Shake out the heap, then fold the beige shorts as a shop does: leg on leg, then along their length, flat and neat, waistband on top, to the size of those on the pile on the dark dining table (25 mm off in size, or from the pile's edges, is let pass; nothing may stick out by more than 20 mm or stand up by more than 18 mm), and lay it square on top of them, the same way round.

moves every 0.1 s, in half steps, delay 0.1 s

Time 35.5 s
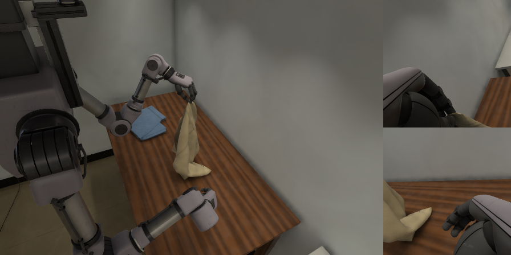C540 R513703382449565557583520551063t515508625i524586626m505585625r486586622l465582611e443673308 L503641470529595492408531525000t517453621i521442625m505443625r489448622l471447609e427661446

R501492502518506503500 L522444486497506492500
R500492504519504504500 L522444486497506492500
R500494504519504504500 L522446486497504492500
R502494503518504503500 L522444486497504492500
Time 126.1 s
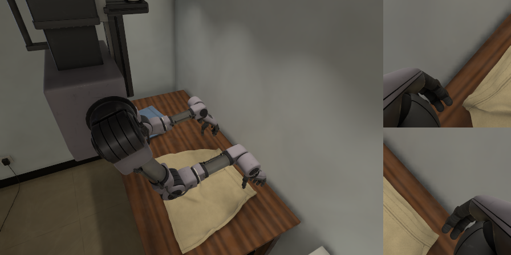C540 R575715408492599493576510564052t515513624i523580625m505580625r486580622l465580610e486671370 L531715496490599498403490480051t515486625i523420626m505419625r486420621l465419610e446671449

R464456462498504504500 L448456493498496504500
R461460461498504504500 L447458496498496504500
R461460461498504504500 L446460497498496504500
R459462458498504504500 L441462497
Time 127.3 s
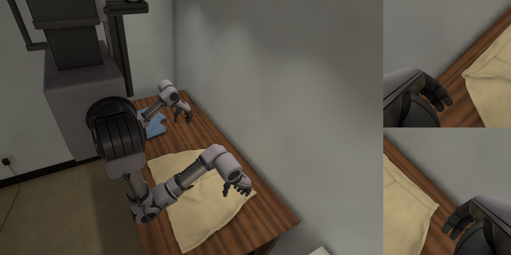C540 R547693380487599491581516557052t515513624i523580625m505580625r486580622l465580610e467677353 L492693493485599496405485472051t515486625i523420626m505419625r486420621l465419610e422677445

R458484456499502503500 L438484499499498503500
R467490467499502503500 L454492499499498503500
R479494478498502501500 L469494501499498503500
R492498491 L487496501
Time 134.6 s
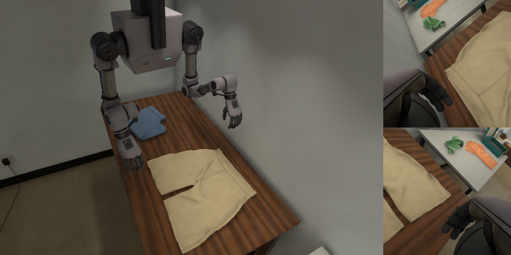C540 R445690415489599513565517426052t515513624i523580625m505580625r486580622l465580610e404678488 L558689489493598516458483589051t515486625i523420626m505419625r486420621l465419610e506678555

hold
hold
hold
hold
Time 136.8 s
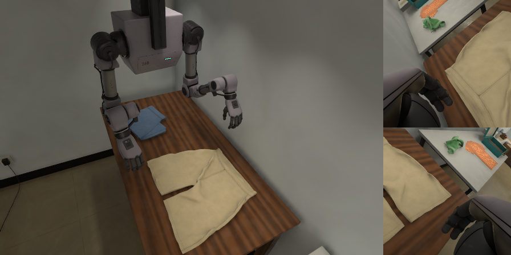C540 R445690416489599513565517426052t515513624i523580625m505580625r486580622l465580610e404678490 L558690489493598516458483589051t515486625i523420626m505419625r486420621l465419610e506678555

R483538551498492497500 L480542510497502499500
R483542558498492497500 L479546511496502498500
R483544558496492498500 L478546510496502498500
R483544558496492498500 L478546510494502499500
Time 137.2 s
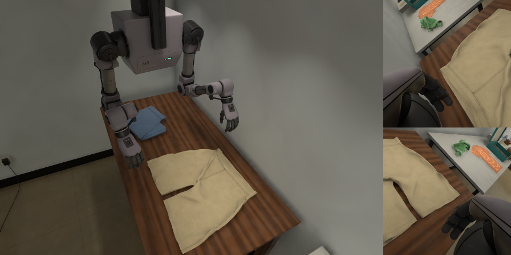C540 R441699427491599510570514430052t515513624i523580625m505580625r486580622l465580610e398674509 L553699491494599514459485590051t515486625i523420626m505419625r486420621l465419610e495677561

R484542557498490497500 L480546510
R484542557498490497500 L479546511496500498500
R483542556498490497500 L478546510496502498500
R482544557498492497500 L479546511496502498500
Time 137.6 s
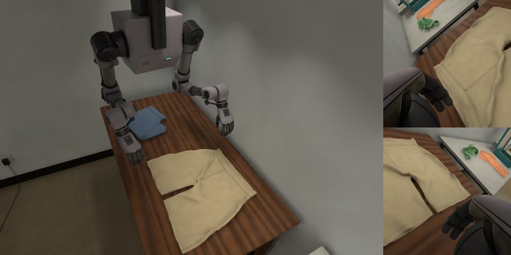C540 R439707438492599508574512434052t515513624i523580625m505580625r486580622l465580610e394669522 L549708493495599511460488591051t515486625i523420626m505419625r486420621l465419610e489675566

R484544557498492497500 L479546508496502498500
R484542557498492497500 L479544508496502498500
R484542557498490497500 L480546510494502499500
R483542558498490497500 L479546511494502499500
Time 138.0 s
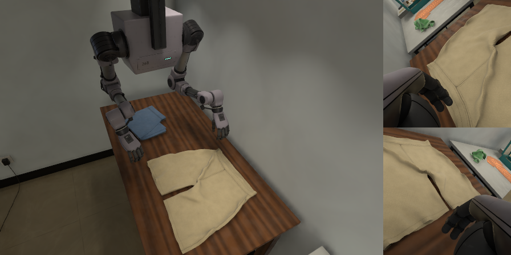C540 R435716450493600506579509439052t515513624i523580625m505580625r486580622l465580610e391661535 L545718495497600509461491592051t515486625i523420626m505419625r486420621l465419610e482673570

R482540554498492497500 L478544510496500498500
R486532542498494497500 L483534506496500498500
R491524530499496498500 L489524505
R496512517 L495512503
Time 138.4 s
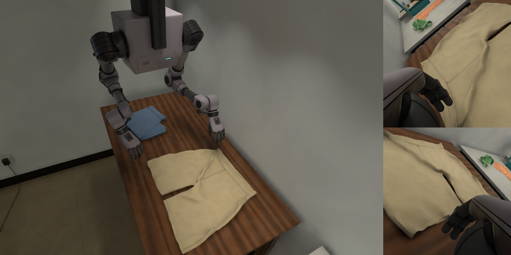C540 R432724461495600504582506444052t515513624i523580625m505580625r486580622l465580610e387653544 L541727497498600505462494592051t515486625i523420626m505419625r486420621l465419610e477670573

R500504504500498500500
hold
hold
hold
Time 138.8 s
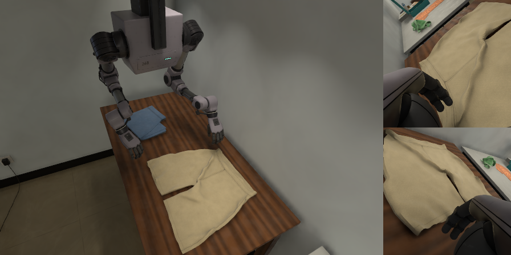C540 R431726463496600503583505445052t515513624i523580625m505580625r486580622l465580610e387652545 L540728497498600505462495592051t515486625i523420626m505419625r486420621l465419610e476670573

hold
L500500500
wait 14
B496500505
B483502518
B468503535
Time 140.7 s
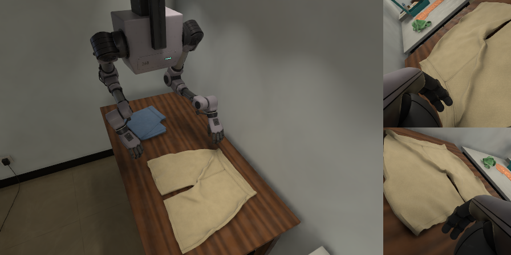C540 R432726463496600503584505446052t515513624i523580625m505580625r486580622l465580610e385652546 L540728498498600505461495592051t515486625i523420626m505419625r486420621l465419610e474670576

B457503546
B455503548
B464503538
B479502523
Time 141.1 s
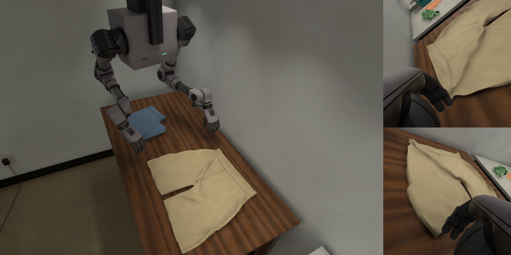C540 R431726476495600503589506456052t515513624i523580625m505580625r486580622l465580610e377652551 L534728523497600505451494587051t515486625i523420626m505419625r486420621l465419610e462670590

hold
hold
hold
hold
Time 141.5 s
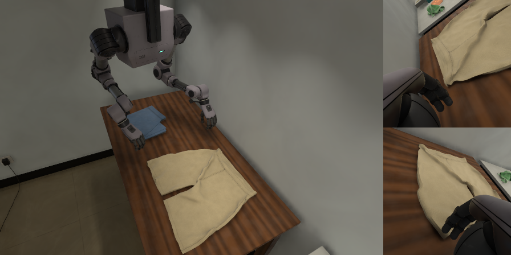C540 R431726479495600502591505459052t515513624i523580625m505580625r486580622l465580610e373652553 L532728530497600504447495585051t515486625i523420626m505419625r486420621l465419610e457670595

hold
hold
hold
hold
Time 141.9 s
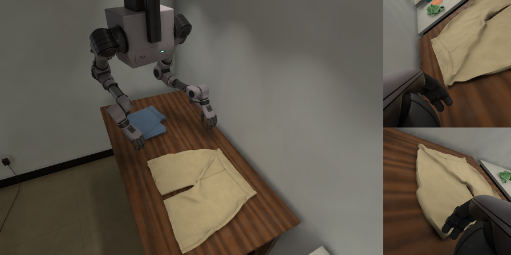C540 R431726479495600502591505459052t515513624i523580625m505580625r486580622l465580610e374652553 L532728530497600505447495585051t515486625i523420626m505419625r486420621l465419610e457670595

R507502496t500502500i500498500m500498500r500498500 L505500490t500497500i500502500m500502500r500502500l500501500
R513504491t500504500m500499500l500498500 L513500475500502500500t500498500i500501500m500501500r500504500l501504500
R524506485499498498500t500510499i500496500m500498500 L522502460499504498500t501491498i500505499m500502499
R529508482t500501500i500499500m500499500 L525502451499504498500t500498500i500502500m500502500r500501500l500500499
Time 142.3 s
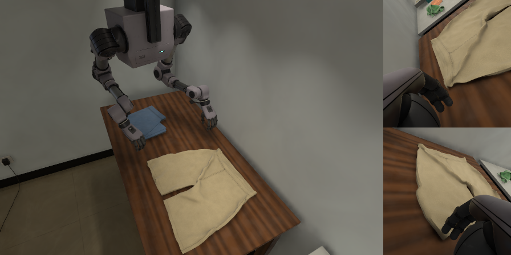C540 R432726478495600503591506459049t515515624i523579625m505579625r486579622l465580610e375653552 L533728528497600505448495585049t515484625i523421626m505421625r486421622l465420610e458671593

R529512482499498498500 L526504448497504499500t500497500i500502500r500501500l500501500
R529514482499498498500 L528504447497504499500t500492499i500505500m500503500
R528516484499496498500 L526506452499506498500t500502500i500501500m500502500
R525516484498496497500 L523508454m500501500
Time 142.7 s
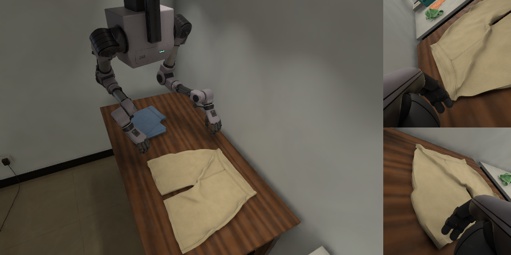C540 R439729474496600502592504461047t515517624i523578625m505578625r486578622l465579610e381659548 L540729516498600503451496587037t515477624i523426625m505423625r487424622l466423609e466675581

R524518485 L521510455497504499500
R522518486499498498500 L521510458497504499500t500502500
R523520488 L522512460497506499500
R521522489501500497500 L520514461
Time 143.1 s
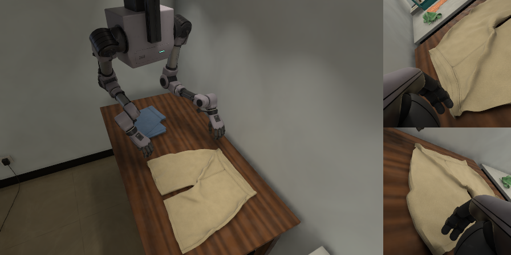C540 R444733471498600501593502463047t515516624i523578625m505578625r486578622l465579610e384662545 L544731507499600502453497588043t515482624i523424625m505424625r487424622l466423610e471676576

R521524489 L518518465499502498500
R517528489499502498500 L515524467499502498500
R517528489 L514534470
R516530492499502498500 L515542471497500499500
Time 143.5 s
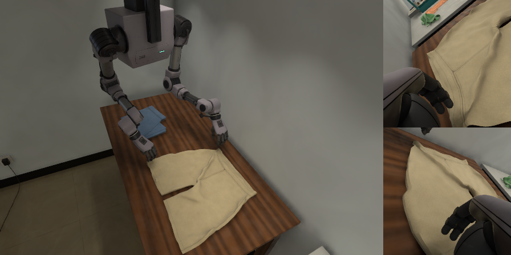C540 R448738468499600500593501463047t515516624i523578625m505578625r486578622l465579610e387665541 L548735499499600502456498590043t515482624i523424625m505424625r487424622l466423610e476677570

R513526494 L512538478
R508518497 L506526487
L501514494499500498500
L501504497
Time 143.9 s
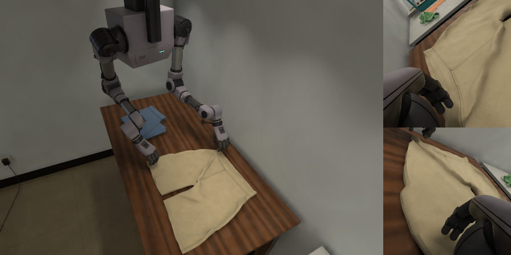C540 R451743467500600500592500462047t515516624i523578625m505578625r486578622l465579610e389667539 L550743495499600501456499590043t515482624i523424625m505424625r487424622l466423610e481677566

R500500500
hold
R500502500
R500508500 L500506500
R500512500 L500514500
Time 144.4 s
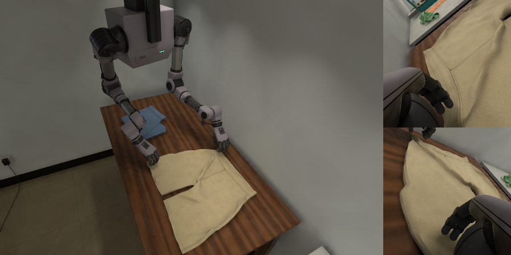C540 R451744467500600500592500462047t515516624i523578625m505578625r486578622l465579610e390667539 L551744494500600500456500590043t515482624i523424625m505424625r487424622l466423610e481677566

R500514500 L500516500
R500516500 L500514500
R500516500 L500516500
R501516502 L502516499
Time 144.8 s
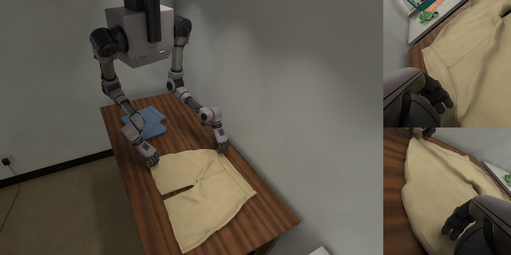C540 R451747467500600500592500462047t515516624i523578625m505578625r486578622l465579610e390668537 L550747494500600500456500590043t515482624i523424625m505424625r487424622l466423610e482677565

R503516501 L502514499
R502514499 L501514502
R500510500
L500502500
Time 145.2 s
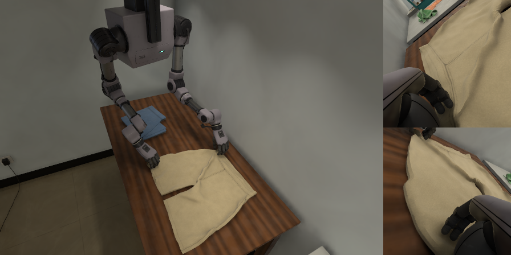C540 R451750467500600500592500462047t515516624i523578625m505578625r486578622l465579610e390668536 L551750494500600500456500590043t515482624i523424625m505424625r487424622l466423610e483677565

hold
hold
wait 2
R500502500 L500504500
R500504500 L500506500
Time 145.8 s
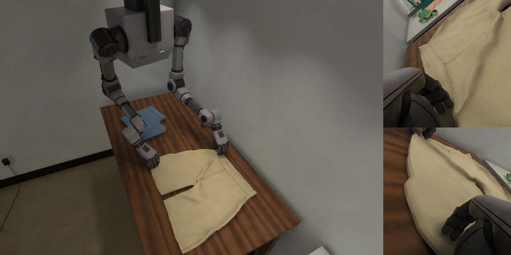C540 R451751467500600500592500462047t515516624i523578625m505578625r486578622l465579610e390668536 L551751494500600500456500590043t515482624i523424625m505424625r487424622l466423610e483677565

R500504500 L500506500
R500504500 L500506500
R500506500 Li500499500
R500506500t500501500i500499500m500499500r500498500 L498506501t500498500i500501500m500501500r500502500l500501500
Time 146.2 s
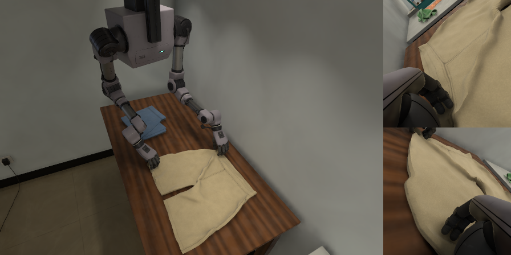C540 R451751467500600500592500462047t515516624i523577625m505578625r486578622l465579610e390669536 L551751494500600500456500590042t515482624i523425625m505425625r487424622l466423610e483677565

Rt500502500r500495500l501497500 Lt500497500i500501500r500505500l501504500
Rt501510499i500496500m500498500r501494500l501494500 Lt500491499i500504500m500501500r501506500l501506500
Rt500502500i500499500r500499500l500499500 L499504503501500502500t500499500i500501500m500499500r500501500l500501500
Rt500506499i500496500m500498500r500498500l500498500 Lt500495499i500504499m500502500r500502500l500502500
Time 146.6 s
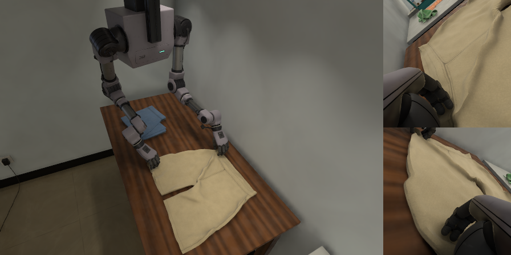C540 R452751467501600500592499462039t515521624i523575625m505576625r487573622l466574610e390669536 L551751494500600499456501590036t515477624i523427625m505426625r487429622l467428610e483677565

Rt499499500i500500501m500500501l500500499 L498506504t501487498i499508499m500504500r500503500l501504500
R497506502t500499500l500498500 Lt502479495i499512498m500507499
Rt500507499i500496499m500498500r500497500l501496500 Lr500504500l501504500
R495506503t500499501i500498500m500499501r500501500l500499500 Lt500493498m500505500r500505500l501505500
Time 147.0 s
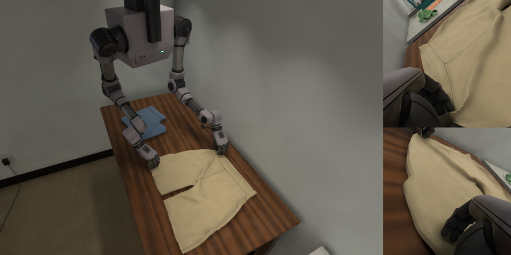C540 R452751467501600500592499462037t515523624i523574625m505575625r487572622l466573610e390669536 L551751494500600500456500590012t517460620i522436624m505431624r487432622l467431610e483677565

Rt500501500i500497500m500499500r500499500l500499500 L497506502t499503501i500502500r500505500l501505500
R495504503t500496501i500500501m500498501r500502500l500502500 Lt499507503r500504500l501504500
Rm500498500 Lt499508503i500499501r500503500
Rt500501500i500498500r500498500l500498500 L496508505m500500501l500501500
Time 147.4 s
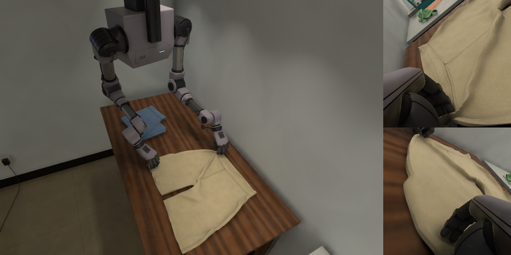C540 R452751467501600500592499462036t515523624i523573626m505573625r487572622l467573609e390669536 L551751494500600500456501590013t516464622i522437624m505434624r488437622l468436610e483677565

Rt500501500 Lt500505501i500498501r500499500l500499500
Rt500506499i500496499m500499500r501494500l501494500 Lt500506501i500496501m500498501r500495500l499496500
Rt500501500i500498500r500499500l500499500 L496506505t500507501i501494501m500497501r499493500l499494500
Rt500502500i500498500r500499500l500499500 Li501494501l499495500
